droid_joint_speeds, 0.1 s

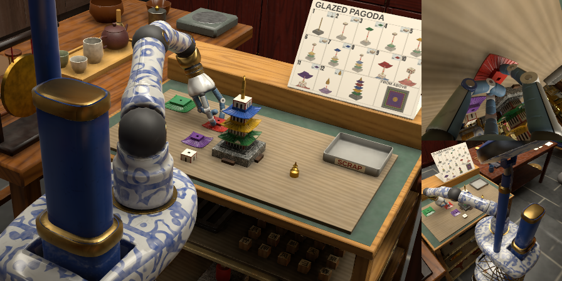R joints -34 70 -26 52 -2 74 114, 624 127 833, -4 -49 -87, -1 -87 50, 29, tips 0 16 120, 24 11 150, -24 10 150. Torso joints 523. Base. Camera -944 -722 1777, 76 42 -50, 50 -87 4

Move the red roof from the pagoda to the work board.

[0.00, 0.00, 0.00, 0.00, 0.00, 0.00, 0.00, 0.77, 0.000, 0.000, 0.000, 0.188, 0.080, 0.023, -0.197, 0.075, 0.030, 0.000, 0.000, 0.000, 0.00]
